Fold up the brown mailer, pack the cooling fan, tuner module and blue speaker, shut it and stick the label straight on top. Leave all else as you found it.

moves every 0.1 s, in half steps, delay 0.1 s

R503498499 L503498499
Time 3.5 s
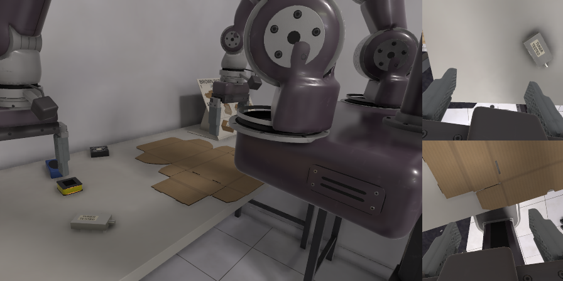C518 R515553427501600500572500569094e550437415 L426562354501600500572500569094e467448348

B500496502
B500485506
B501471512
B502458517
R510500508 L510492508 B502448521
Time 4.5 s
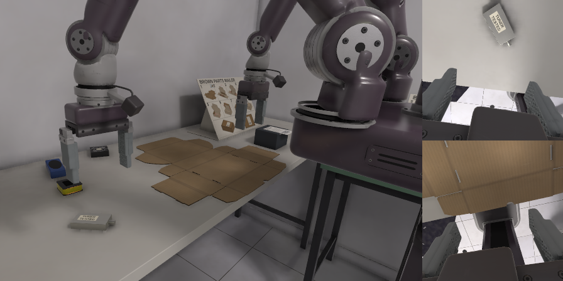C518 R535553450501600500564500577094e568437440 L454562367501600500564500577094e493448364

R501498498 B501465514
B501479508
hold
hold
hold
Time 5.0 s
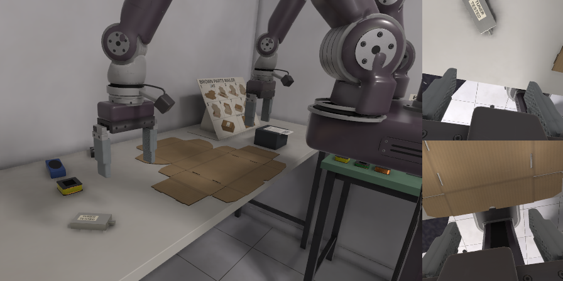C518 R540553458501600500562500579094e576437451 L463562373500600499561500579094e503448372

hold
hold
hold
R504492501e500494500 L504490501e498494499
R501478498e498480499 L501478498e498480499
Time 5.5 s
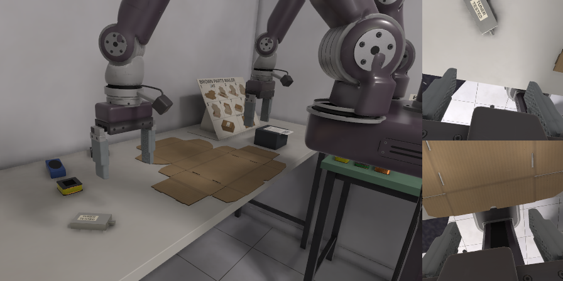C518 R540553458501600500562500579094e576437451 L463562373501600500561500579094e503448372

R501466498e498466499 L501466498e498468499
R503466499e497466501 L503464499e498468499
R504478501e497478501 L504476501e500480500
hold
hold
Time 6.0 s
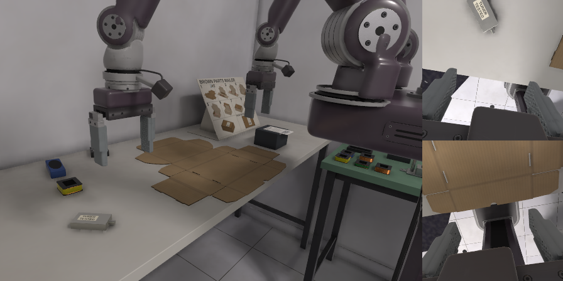C518 R540546458501600500562500579094e575430451 L463555372501600500561500579094e503441372

hold
hold
hold
R497516535499500502466 L507510542502500501466
R488534573497500503500 L510524584503500499500
R485544593497500503500 L511530603503500497500
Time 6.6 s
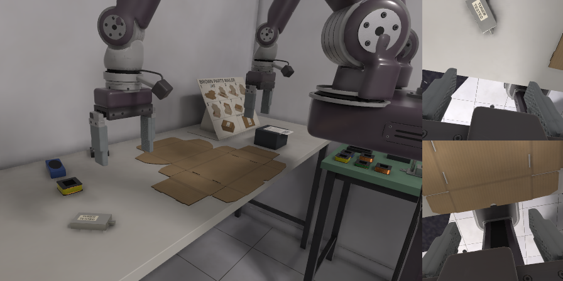C518 R539548460500600500562500579086e574431453 L463556375500600500561499579083e503442373

R485544593497500503500 L513532604503500497500
R484542588499500504500 L512530601505500498500
R485540587500500504500 L512530599505500498500
R487540587500500504500 L512530599505500498500
R486542589499500504500 L514530602505500498500
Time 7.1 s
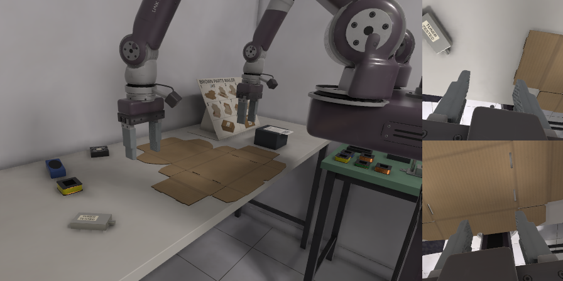C518 R535559483498600496561504579060e568442469 L465565402503600502561496579060e501449389

R484542588499500504500 L514530602505500498500
R484542588499500504500 L512530601505500498500
R484542588499500504500 L512530601
R484542588499500504500 L512530601505500498500
R484542588499500504500 L512530601507500498500
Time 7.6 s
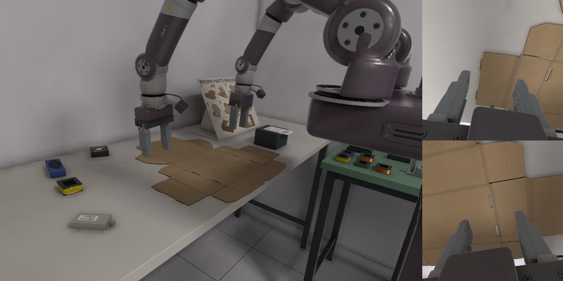C518 R531571507496600493561508579060e565457485 L467573428505600505561493579060e501460405

R485540582500500504500 L511528592
R493524551 L509516559504500500500
R499506519 L505504521
hold
hold
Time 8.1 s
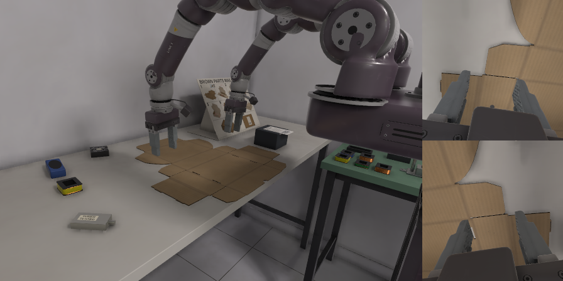C518 R528579523494599491561511579060e565470495 L469579447506600507561490579060e503469415

hold
hold
R502538501500500500480 L505538504500500500480
R504574501 L509572506
R504584501 L510582506
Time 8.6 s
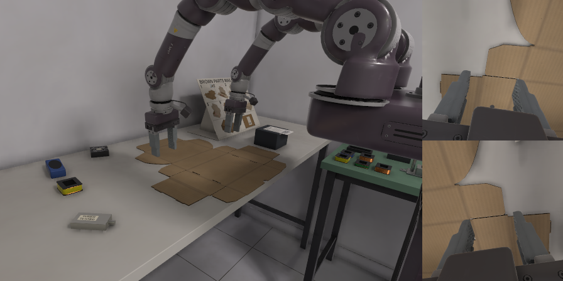C518 R528582523494599492561510579041e565473495 L469582447506599508561490579046e502472415

R501570503 L509570506
R501552498 L507552503
R500534496 L504534500
R500516496 L503516499
hold
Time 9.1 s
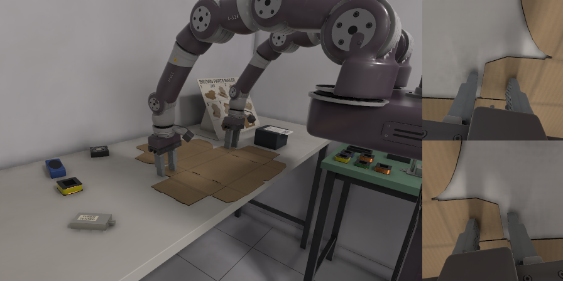C518 R528597523494600492561510579040e563487497 L471598449506599508561490579040e501486418

hold
R497514490 L509506510
R493510484 L517504517
R490508481 L517504517
R489506479
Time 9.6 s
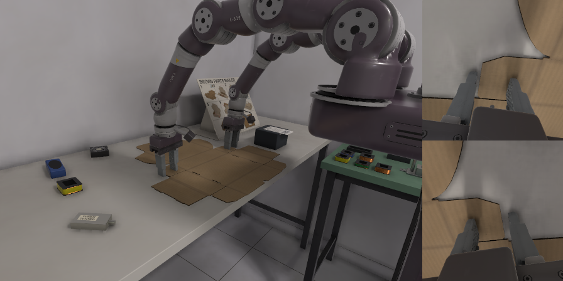C518 R528598523495600494561508579042e563487496 L472598450506600507561491579042e502486419

R490506481494500504500
hold
hold
R492486482 L506484502
R489466479494500504506 L507464505503500497500
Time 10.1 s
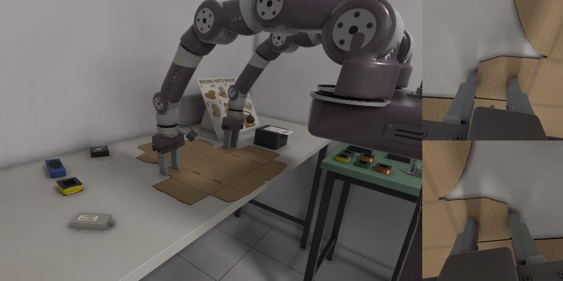C518 R527598522495600494561508579044e562487495 L473598451505600507561491579041e503486420

R486446475493500506500 L513446516506500496500
R487446473491498507500 L519444518509500493500
R502476494489498506500 L504474500509500493500
R520510521490500505500 L484508474507500494500
R518514526 L480514475506500496500
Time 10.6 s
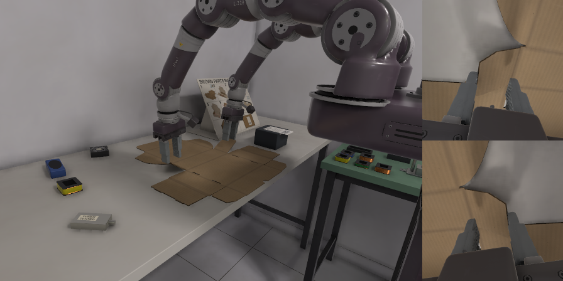C518 R525587519492599491560512579041e563478495 L474588452507599510560488579041e503477418

hold
R504496500501500503500
hold
hold
hold
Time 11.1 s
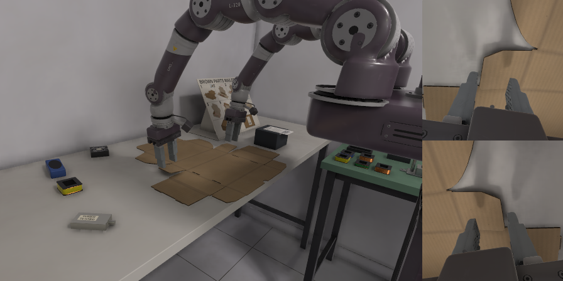C518 R528589523490599487560516578040e566480497 L471590449510599513560484578040e501479416

hold
R500528496501500498500 L501528498497500501500
R500554494 L504554501
R494542487500500500500 L510544508500500500500
R490508483496500505500 L513508516506500496500
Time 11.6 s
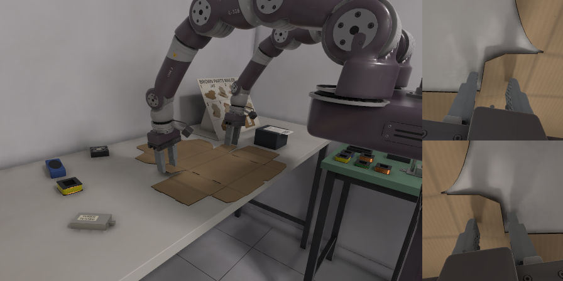C518 R528594522491599487560515578040e565485498 L471594449509599511560485578040e501484416

R488476482490500509500 L514472514512500492500
R490452483484500513500 L514450514517500490500
R483440472481500516500 L521440523520500487500
R476440463478500517500 L529442531522500483500
R467450453479500515500 L535450542520502482500
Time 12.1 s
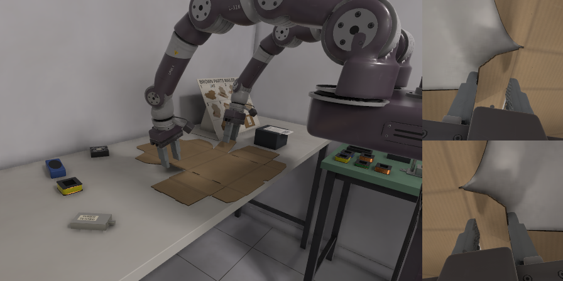C518 R525590519485597480559525577041e566481498 L474591453515597520559475577040e501479415

R461464446482500514500 L540464550518502486500
R460488443488500508500 L545488554512500492500
R460508443494500504500 L548508553506500496500
R464528445 L542528551
R468540451 L536542544
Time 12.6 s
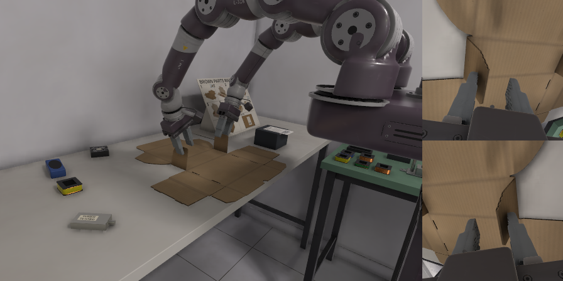C518 R515582507475591467556541572040e563478494 L483583465525591533556459572040e504477419

R475546464 L528546533
R485542477 L518542520
R494524489 L510524508
R500508496
hold
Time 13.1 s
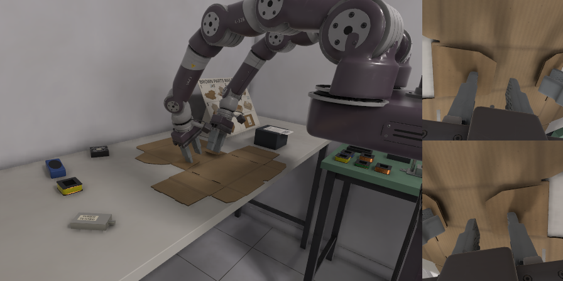C518 R508593497474591467556542572040e558487489 L491593474526591533556458572040e508487424

L501500498
hold
hold
R507460498 L500458494
R517424500 L501422481
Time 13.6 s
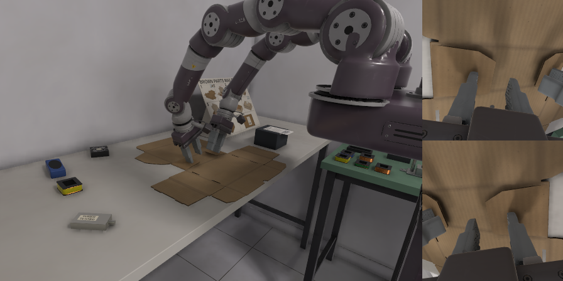C518 R508593497474591467555542572040e558487489 L491594474526591533556458572040e508487424

R547426501506500496500 L509428454495500502500
R578456498510498491500 L522458427489500506500
R597476500513498490500 L528478408486500509500
R604486498513500490500 L529488400486500509500
R607496497513500488500 L532496397486500509500
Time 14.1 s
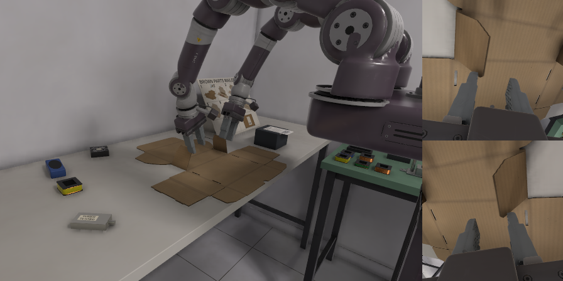C518 R520580497477593471557537574040e564468489 L493581463522593530557463574040e510468419

R608506493513500488500 L536506398486502509500
R605518490513500488500 L539518401486502509500e505480483
R603528485511498489500 L542530405486500509500
R601536484511498489500 L541538407487500510500
R602540482511500489500 L543542407488500508500
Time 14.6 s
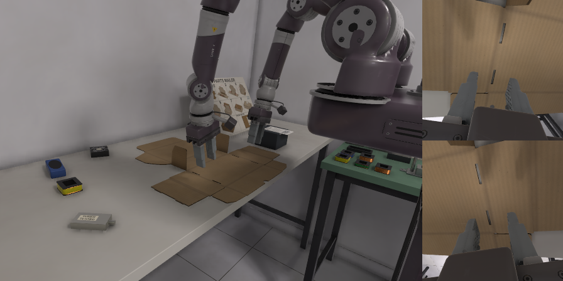C518 R549583495486597483560522577040e573461489 L503583435513598518560478577040e512460412

R598540481513500490500 L544542410488500508500
R589542481512500492500 L540544419488500508500
R555546485507500494500 L528546451
R521546489 L515546484
R500530489 L509530504
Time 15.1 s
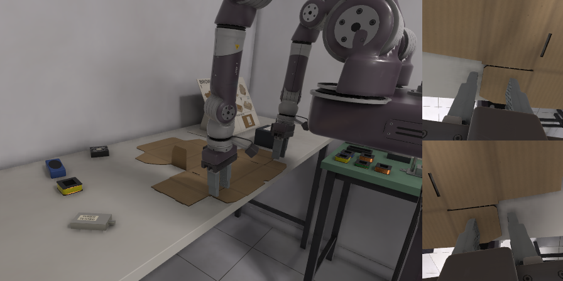C518 R570593491492599491561512579040e583469486 L513593416507599509561488579040e519469403

R492510488 L508510512
R501502498 L501502498
hold
hold
L503500499
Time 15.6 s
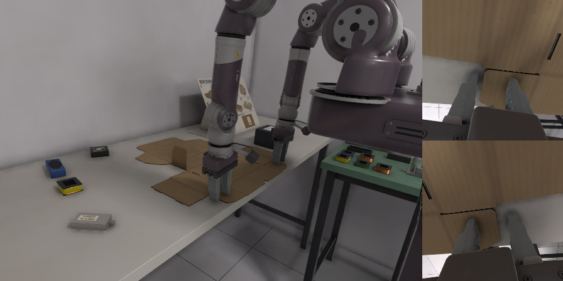C518 R571597490493599491561511579040e583472486 L513598415507599509561489579040e519472403

hold
R500500496 L504500500
R493500486 L507500503500498500500
R485500479 L510500508
R484502481 L511502511
R488502487 L508502512
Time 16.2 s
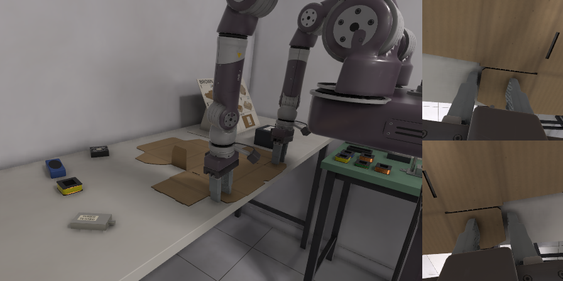C518 R570597489494599491561511579040e581472484 L514598416506599508560490579040e520472404

hold
hold
R495482491 L507482509
R492462488497498503500 L510462513
R487448480494498504507 L514448518506500496507
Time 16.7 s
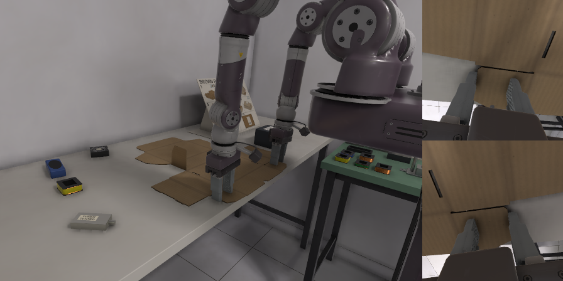C518 R569597487494600493561509579043e580471483 L515598417506600507560491579043e521471406

R485450477491498507500 L518450520509500493500
R501478498488498508500 L501476498512500492500
R519508523491500507500 L482506476509500493500
R520512525 L480512475
L492504488
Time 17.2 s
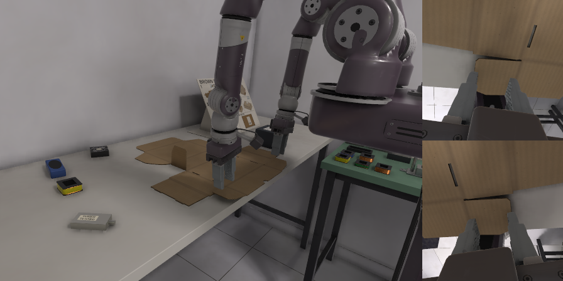C518 R569589488491599487560516578040e583464484 L515589417509599512560485579040e520464402

hold
hold
hold
hold
hold
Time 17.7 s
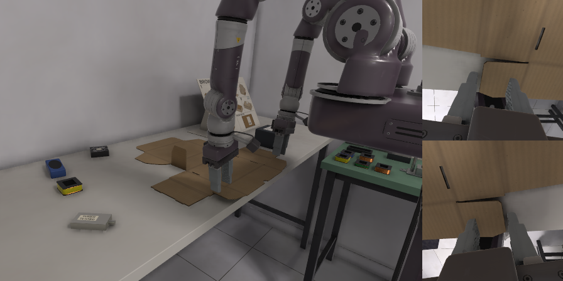C518 R570589489490599488560516578040e584464485 L514590415509599512560484579040e519464401

hold
hold
R501528498501500498500 L503528499
R500554496 L506554502497500501500
R494542489499500502500 L512542509500500500500
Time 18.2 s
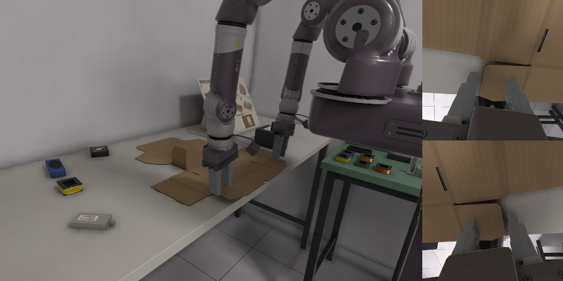C518 R570593489491599487560515578040e584466486 L514594415510599512560485579040e519467401

R488508487496500505500 L514508514506500496500
R491472486490500509500 L514472514512500492500
R490450481485498511500 L513450511517500490500
R483440472481498516500 L519440523520500487500
R475442464478500517500 L528442533522500483500
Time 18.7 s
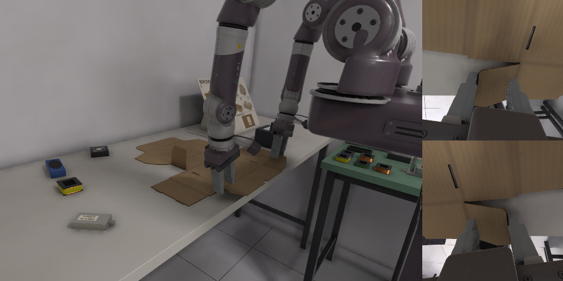C518 R567591486486597482559523578041e585467485 L516592418514597518559477578041e520468399

R468452455479500515500 L534452544520500482500
R463466447480500513500 L542466551518500486500e516486508
R459488441 L544488556513500490500
R459508441494500504500 L546508557
R462528444 L544528552
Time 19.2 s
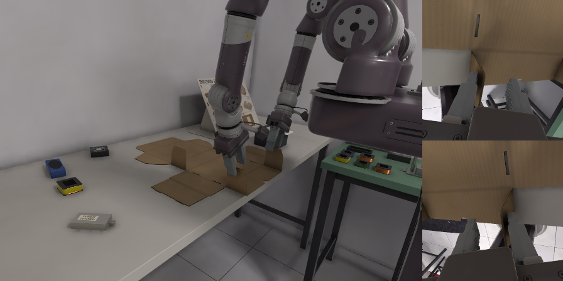C518 R557582473475591467555541573040e585462480 L526583432525591533555459573040e525462400

R467540453 L538540545
R477544465 L528544533
R485540477e481540493 L518540520e506526513
R494524487 L510524508
R500508494
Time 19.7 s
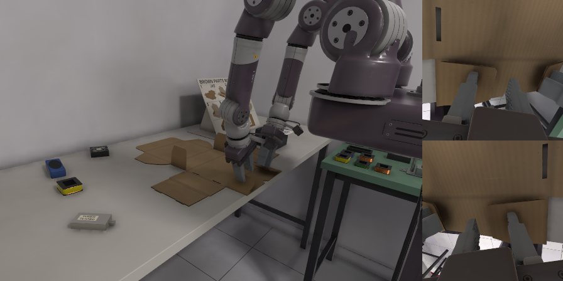C518 R550592464475591466555542572040e578472473 L533593441526591533554458573040e530472408

L503500499
hold
hold
L501500498
R501482503 L497480497
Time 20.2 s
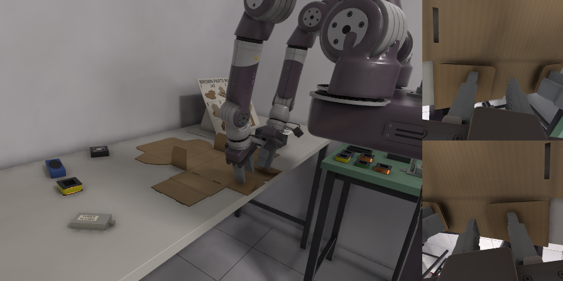C518 R550592463475591466555542572040e578473473 L533593441526591533554458573040e530473409

R501442509 L491442494
R495424528503500499500 L474424496499500502500
R488442558509500495500 L442444494493500506500
R482472583512500492540 L413472492487500510540
R480492600513500488540 L397492488485500511540
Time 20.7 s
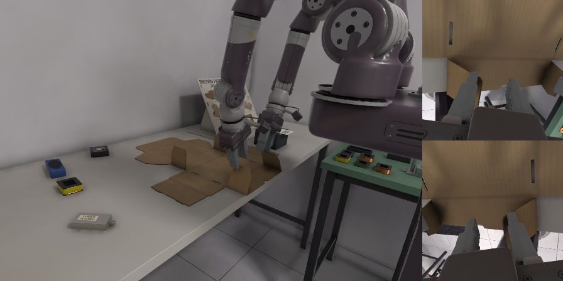C518 R549580472476592470556538574040e579462475 L525581440523592531556462574040e527462407

R493506605517500490540 L397506477486500514540
R515518603522502494511 L405518456486498518511
R532526599525502497500 L414526440489498523500
R541528598527502498500 L419530432490498526500
R542532596527504498500 L419532432490496526500
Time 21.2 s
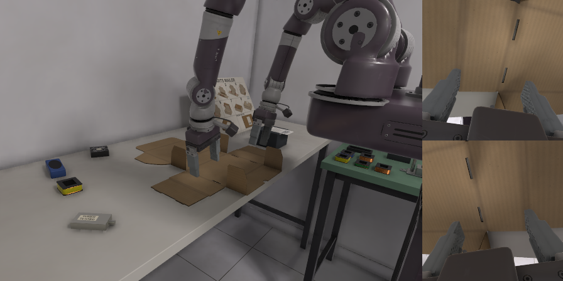C518 R551583496482597484558524578084e578462487 L502584432511597521559477577084e515462405

R541534593527504496500 L421534434489496523500
R533538575521502495500 L434538448490498520500
R516544541 L465546473
R505542509 L494542493
R498524493502500501500 L506522502502500501500
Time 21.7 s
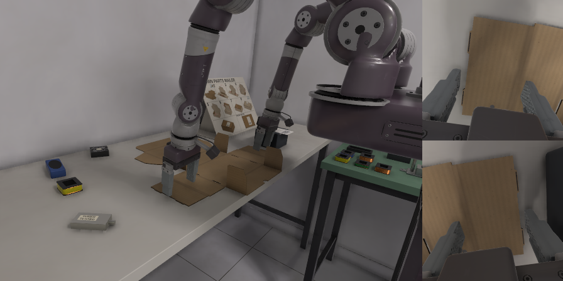C518 R559595516485599501560509580084e583471495 L485595418494599514560492579084e508471400

R494506489500500504500 L508506507504500500500
R493500486499500504500 L509500510505500498500
R494500489 L510500508
R495500490497500501500
hold
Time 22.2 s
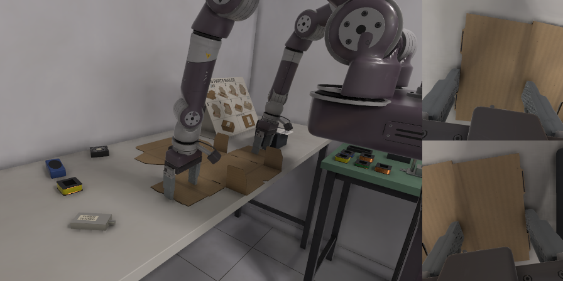C518 R558596515483599502560509579086e582475494 L486597420494599516560491579086e509475399

R497500490
hold
R497492490 L508492507
R496474488 L510474508
R492456482495500502500 L512454513506500496507
R486446475491500505507 L520446521507500492500
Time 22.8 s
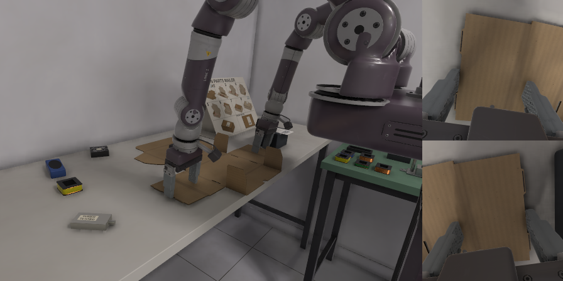C518 R557594515483599502560509580087e582473493 L486595420494599515560492579087e510472400

R480446469489500506500 L526448527507500492500
R476456463 L530456533
R485476473 L521474523
R505500509500500500500 L492498493
R524520531503500499500 L476520467499500502500
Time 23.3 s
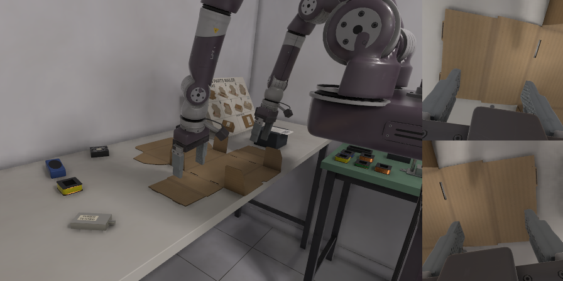C518 R554582509481598498560513579084e582462489 L490583426497598518560487579084e514461401

R530528540503500497500 L471530459497500503500
R526522532 L477524465
R515510517
L498500493
hold
